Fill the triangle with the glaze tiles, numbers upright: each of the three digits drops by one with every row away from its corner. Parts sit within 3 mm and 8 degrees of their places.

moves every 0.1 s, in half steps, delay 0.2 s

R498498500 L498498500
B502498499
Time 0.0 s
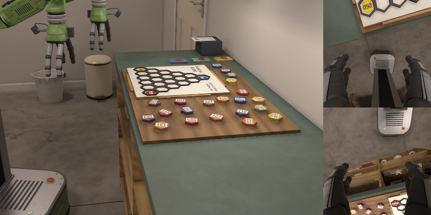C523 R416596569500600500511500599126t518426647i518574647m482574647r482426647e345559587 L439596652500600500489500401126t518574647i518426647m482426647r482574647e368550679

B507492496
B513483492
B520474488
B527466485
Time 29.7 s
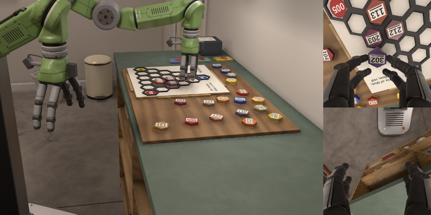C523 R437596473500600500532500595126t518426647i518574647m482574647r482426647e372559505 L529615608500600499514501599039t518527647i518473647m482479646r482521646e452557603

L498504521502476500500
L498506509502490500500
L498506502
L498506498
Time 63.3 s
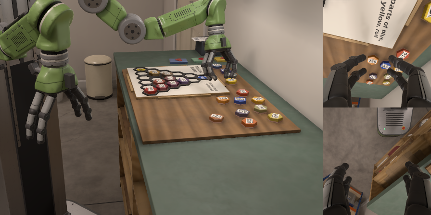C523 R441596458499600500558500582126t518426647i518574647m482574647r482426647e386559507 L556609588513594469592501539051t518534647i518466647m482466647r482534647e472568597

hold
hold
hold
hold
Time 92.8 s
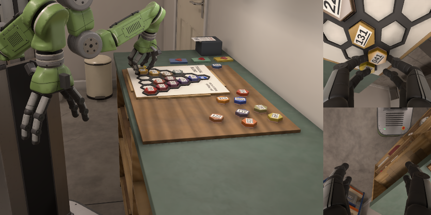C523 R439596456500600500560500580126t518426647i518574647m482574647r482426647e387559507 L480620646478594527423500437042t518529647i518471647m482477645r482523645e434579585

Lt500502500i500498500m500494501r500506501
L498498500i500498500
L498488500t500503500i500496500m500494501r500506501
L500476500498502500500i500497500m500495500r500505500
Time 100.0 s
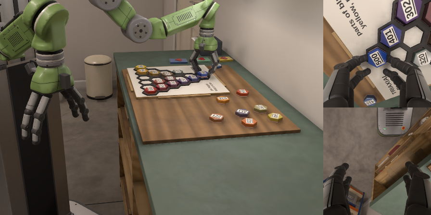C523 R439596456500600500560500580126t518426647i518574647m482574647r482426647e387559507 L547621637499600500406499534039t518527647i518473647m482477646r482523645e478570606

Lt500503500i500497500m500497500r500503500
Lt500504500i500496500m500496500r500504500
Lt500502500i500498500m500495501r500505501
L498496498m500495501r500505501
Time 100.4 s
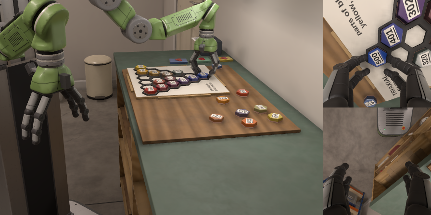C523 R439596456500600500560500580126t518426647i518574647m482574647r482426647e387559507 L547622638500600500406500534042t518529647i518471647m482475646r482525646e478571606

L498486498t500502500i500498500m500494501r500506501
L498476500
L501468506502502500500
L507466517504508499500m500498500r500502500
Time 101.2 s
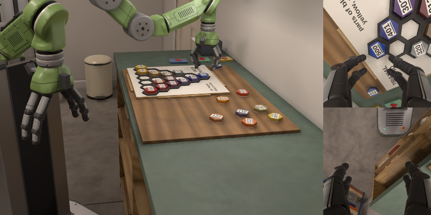C523 R439596456500600500560500580126t518426647i518574647m482574647r482426647e387559507 L549615642501600503408500540051t518534647i518467647m482466647r482533647e480568608

L548496593521538484500
L547500591521538484500
L541506582518534485500
L535508571513530483500
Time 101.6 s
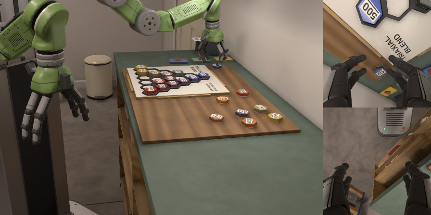C523 R439596457500600500560500580126t518426647i518574647m482574647r482426647e387559507 L560615660512598515422500562051t518534647i518467647m482466647r482534647e485564614

L523512549510520488500
L511514526507512493500
L502512510
L498506502
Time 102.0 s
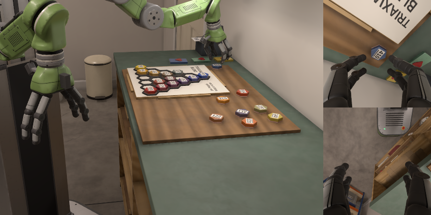C523 R439596457500600500560500580126t518426647i518574647m482574647r482426647e387559507 L568617675524595521436500577051t518534647i518467647m482466647r482534647e488561620

hold
hold
L498514498t500497500i500502500m500503500r500497500
L498526500t500496499i500505499m500505499r500495499
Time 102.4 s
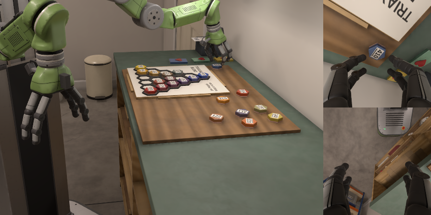C523 R439596456500600500560500580126t518426647i518574647m482574647r482426647e387559507 L569619676526594521438500578051t518534647i518467647m482466647r482534647e488561621

L498524500t500497500i500503500m500502500r500498500
L498514500t500494500i500505500m500505500r500495500
Li500505500m500504500
Lm500505500r500495500
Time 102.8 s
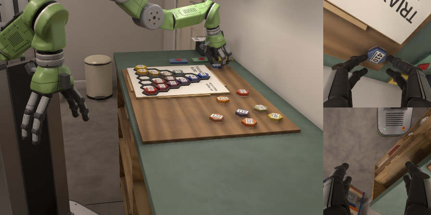C523 R439596457500600500560500580126t518426647i518574647m482574647r482426647e387559507 L569623676526594521438500578046t518531647i518469647m482469646r482531646e488561621

L498486498t500498499i500503499m500502499r500498499
L496474499500502498500t500496498i500505498m500503499r500497499
L493462493500508498500
L485458484500516500500t500495499i500506499m500503500r500497500
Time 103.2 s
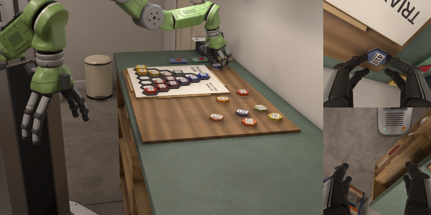C523 R439596456500600500560500580126t518426647i518574647m482574647r482426647e387559507 L569623676526594521438500578040t518527647i518472647m482473646r482526646e488561621

L473458466500536500500
L456468449500556500500
L443482435500572500500i500507499
L438492426500582500500
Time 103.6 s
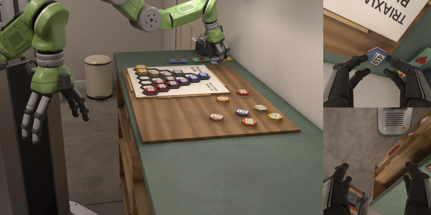C523 R439596457500600500560500580126t518426647i518574647m482574647r482426647e387559507 L567615673530594517449500586039t518526646i518472646m482476646r482524646e484564619

L435498422500586500500
L433500421498586502500
L431502421498586502500
L431502423498586500500
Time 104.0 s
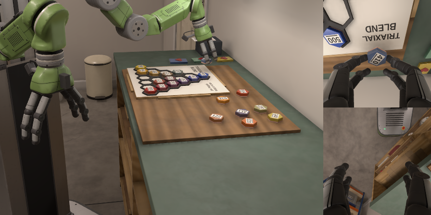C523 R439596456500600500560500580126t518426647i518574647m482574647r482426647e387559507 L554613657535594500504499600038t518526646i518472647m482477646r482523646e472571613

L436504430498580500500
L444504441498568500500
L460506459498546500500
L478508478498526502500
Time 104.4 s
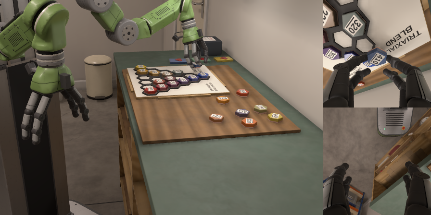C523 R439596457500600500560500580126t518426647i518574647m482574647r482426647e387559507 L541614641528594480560499580038t518526647i518472647m482477646r482523646e464573608

L490508492
L495510497
L498508498
L498504500
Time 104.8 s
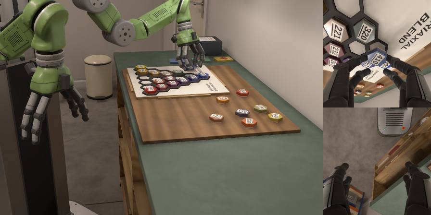C523 R439596456500600500560500580126t518426647i518574647m482574647r482426647e387559507 L535615635522594474576500565038t518526647i518472647m482477646r482523646e462574606

hold
hold
hold
L498510500
L500520500500502498500t500497499i500505499
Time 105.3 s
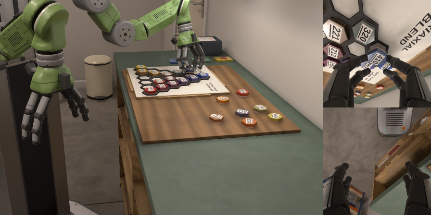C523 R439596456500600500560500580126t518426647i518574647m482574647r482426647e387559507 L535617635522594474576500565038t518526647i518472647m482477646r482523646e462574606

L500518500t500499500i500502500
L498510500t500501500i500499500m500499500r500501500
L498504500t500501500m500498500r500502500
Lt500502500i500498500m500497500r500503500
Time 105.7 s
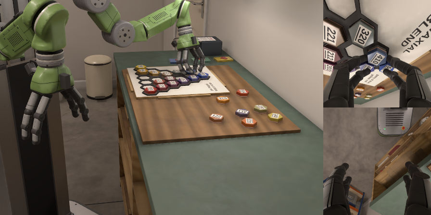C523 R439596456500600500560500580126t518426647i518574647m482574647r482426647e387559507 L535620635522594473577500564039t518527647i518472647m482477646r482523646e461574606

Lt500502500i500497500m500497500r500503500
Lt500503500i500495500m500496500r500504500
Li500495500
Li500495500
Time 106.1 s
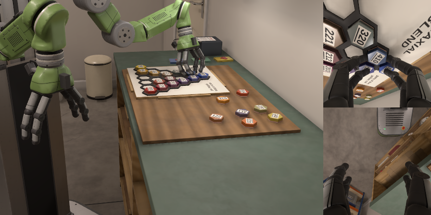C523 R439596456500600500560500580126t518426647i518574647m482574647r482426647e387559507 L535620635522594473577500564042t518529647i518471647m482474646r482525646e461575606

Li500496500
hold
L496492501t500503500i500494500m500496500r500504500
L498478500m500495501r500505501
L498462500i500499500
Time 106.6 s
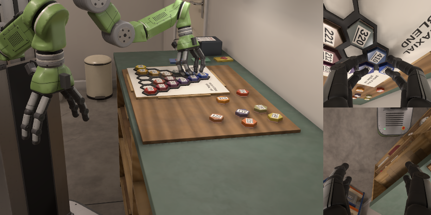C523 R439596456500600500560500580126t518426647i518574647m482574647r482426647e387559507 L535620635522594473577500564049t518531647i518466646m482472646r482528646e461575606

L498452498i500503500
L498452498r500502500
L498460498m500499500r500501500
L498474500
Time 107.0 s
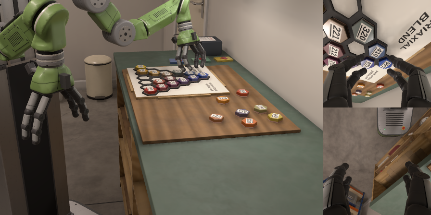C523 R439596456500600500560500580126t518426647i518574647m482574647r482426647e387559507 L535615635522594473577500564055t518534647i518462646m482467647r482533647e462573606

L498488500
hold
L498498500
hold
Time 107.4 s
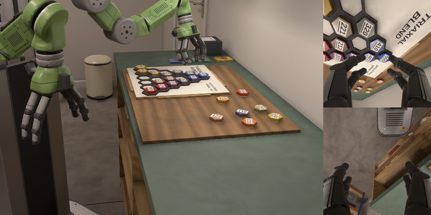C523 R439596456500600500560500580126t518426647i518574647m482574647r482426647e387559507 L535608635522594473577500564053t518534647i518465646m482466647r482534647e463572607

B502498501
B506490504
B512480508
L497496492502500500500 B519469512
B525460516
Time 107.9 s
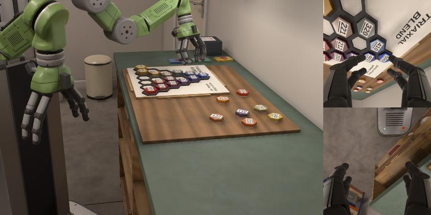C523 R439595456500600500560500580126t518426647i518574647m482574647r482426647e387559505 L535608635522594473577500564053t518534647i518465646m482466647r482534647e463572605

B530452519
B532448521
L502500498 B534445522
B534445522
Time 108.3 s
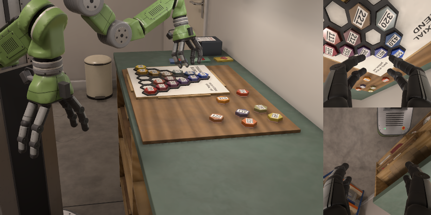C523 R441595442500600500557500582126t518426647i518574647m482574647r482426647e388560486 L530608624524594474574500567053t518534647i518465646m482466647r482534647e459572589

B534447521
B531451520
B528456518
B523463515
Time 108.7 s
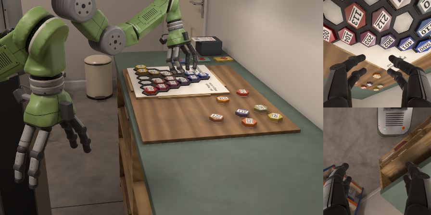C523 R448596414500600500551500586126t518426647i518574647m482574647r482426647e391559458 L524608602525594476569500572053t518534647i518465646m482466647r482534647e455572566

B517473511
B510483507
hold
hold
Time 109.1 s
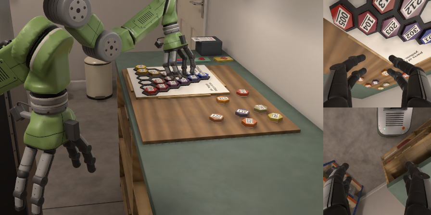C523 R454596396500600501546500589126t518426647i518574647m482574647r482426647e394559439 L521608588526594478566499575053t518534647i518465646m482466647r482534647e454572550

hold
hold
hold
hold
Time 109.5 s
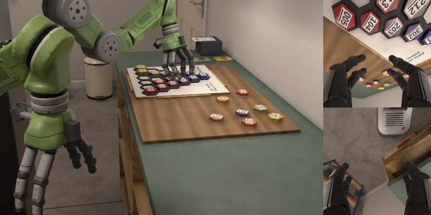C523 R454595397500600500546500589126t518426647i518574647m482574647r482426647e394559438 L520608589526594478565500576053t518534647i518465646m482466647r482534647e453572548

hold
hold
hold
L498500502
